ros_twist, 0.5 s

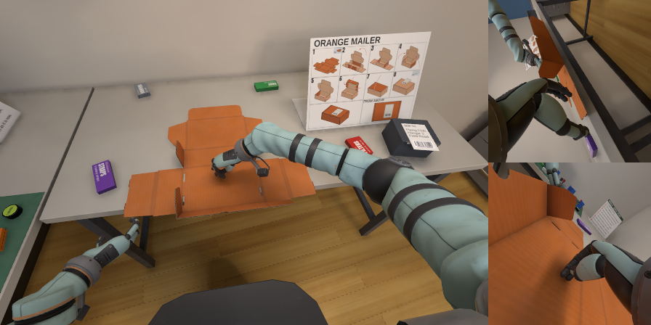R 493 -2 9, 2 18 -98, 10 98 18, 0, tips 10 52 97, 17 31 98, 4 34 99. L 344 264 36, 77 31 -56, -39 92 -2, 63, tips 12 -2 104, 18 -77 105, 3 -77 106. Base. Head -8 49. Camera 108 -9 586, 59 -10 -80, -15 -99 1

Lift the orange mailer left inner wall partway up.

right_twist: {linear: {x: 0.000, y: 0.000, z: 0.000}, angular: {x: 0.00, y: 0.00, z: 0.00}}
right_gripper: {position: 0.000}
right_thumb: {thumb_x: 0.000, thumb_y: -0.013, thumb_z: 0.009}
right_index: {index_x: 0.000, index_y: 0.007, index_z: 0.004}
right_middle: {middle_x: 0.001, middle_y: 0.004, middle_z: 0.003}
left_twist: {linear: {x: 0.003, y: -0.001, z: -0.095}, angular: {x: 0.12, y: -0.27, z: 0.00}}
left_gripper: {position: 0.063}
left_thumb: {thumb_x: 0.000, thumb_y: 0.000, thumb_z: 0.000}
left_index: {index_x: 0.000, index_y: 0.000, index_z: 0.000}
left_middle: {middle_x: 0.000, middle_y: 0.000, middle_z: 0.000}
cmd_vel: {linear: {x: 0.000, y: 0.000}, angular: {z: 0.000}}
head: {pan: 0.00, tilt: 0.00}
